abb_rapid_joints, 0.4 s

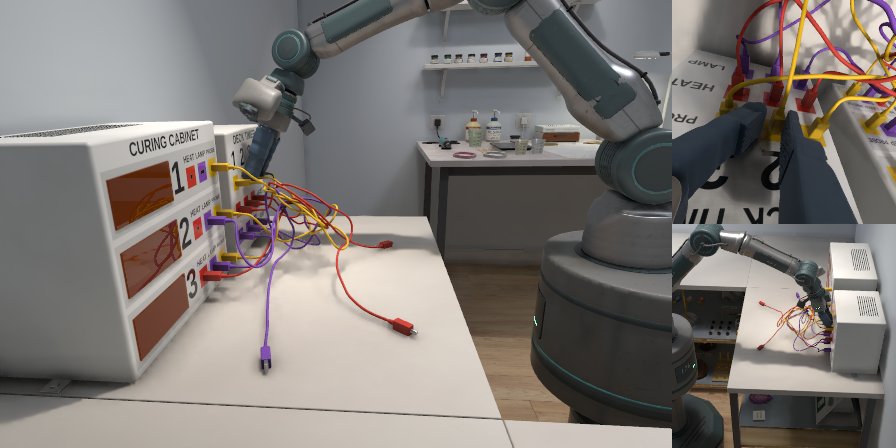R joints -15 35 77 17 47 -16, 714 235 161, 30 30 -91, -39 91 17, 21. Torso joints 38. Base. Camera 164 903 314, 45 -84 -30, -88 -47 -3
MoveAbsJ [-14.7,35.1,77.2,17.2,47.0,-15.9], vmax, fine, tool0;
g_MoveTo 20.6;
Set_torso [37.9];
Set_base [0.0,0.0,0.0];

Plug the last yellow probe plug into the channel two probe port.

MoveAbsJ [-14.6,33.6,77.7,16.9,47.9,-15.5], vmax, fine, tool0;
